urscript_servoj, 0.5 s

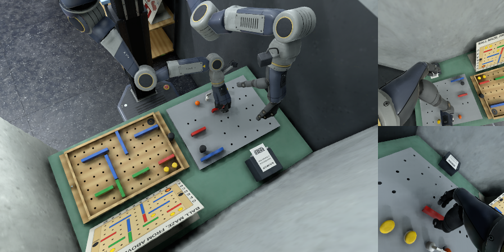R joints -32 53 -53 54 4 -82 74, 484 200 72, 0 -1 -100, 100 -1 0, 40, tips 15 20 124, 23 74 125, 6 74 125, -10 40 66, -22 39 59. L joints -16 107 45 26 -44 -105 13, 648 98 464, -30 -29 -91, -93 -13 34, 96, tips 15 12 123, 21 -106 124, 4 -106 125, -13 -107 122, -28 -104 102. Torso joints 621. Base. Camera 808 -269 1035, -29 26 -92, 50 86 8
servoj([-0.5511, 0.9296, -0.9217, 0.9490, 0.0726, -1.4317, 1.2982]) # right
rq_move(149) # right
set_thumb([0.015, 0.020, 0.124]) # right
set_index([0.023, 0.074, 0.125]) # right
set_middle([0.006, 0.074, 0.125]) # right
set_ring([-0.010, 0.040, 0.066]) # right
set_little([-0.022, 0.039, 0.059]) # right
servoj([-0.2817, 1.8622, 0.7920, 0.4583, -0.7606, -1.8363, 0.2356]) # left
rq_move(0) # left
set_thumb([0.015, 0.012, 0.123]) # left
set_index([0.021, -0.106, 0.124]) # left
set_middle([0.004, -0.106, 0.125]) # left
set_ring([-0.013, -0.107, 0.122]) # left
set_little([-0.028, -0.104, 0.102]) # left
set_torso([0.621])
set_base([0.000, 0.000, 0.0000])

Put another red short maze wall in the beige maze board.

servoj([-0.5444, 0.9227, -0.9238, 0.9579, 0.0695, -1.4297, 1.2967]) # right
set_thumb([0.015, 0.019, 0.124]) # right
set_index([0.023, 0.075, 0.125]) # right
set_little([-0.021, 0.039, 0.059]) # right
set_base([0.000, 0.000, -0.0003])
